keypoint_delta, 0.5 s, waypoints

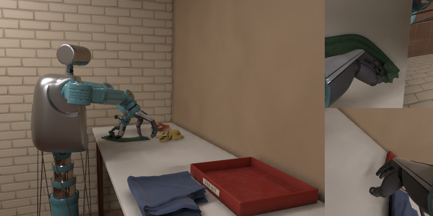R -80 336 1370, 1 100 0, 99 0 17, 42, tips 16 19 124, 21 75 125, 4 75 125. L -368 475 1988, -79 31 54, -26 -95 18, 16, tips 15 -31 124, 21 -62 126, 4 -63 125. Base. Camera 520, 0 14 99, 100 -1 0

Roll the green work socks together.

R500500500496500499505500501t500500500i500500499m500500500 L504493498497495501504515497t500506500i500493500m499490501 B500500500
